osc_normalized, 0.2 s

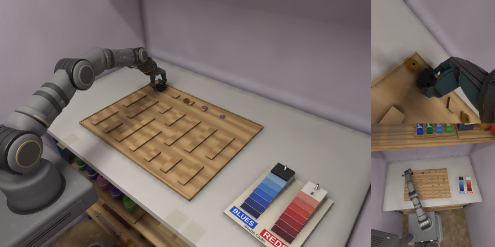R 702 167 26, 1 0 -100, 100 -1 1, 25, tips 13 13 104, 13 64 106, 5 36 62. Base. Camera -26 -636 651, 58 53 -62, 65 -76 -4

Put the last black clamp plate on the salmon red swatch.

[0.000, 0.000, 0.000, 0.000, 0.000, 0.000, 0.78, 0.006, 0.052, -0.010, 0.009, -0.052, -0.012, 0.000, 0.000, -0.013, 0.000, 0.000, 0.000]
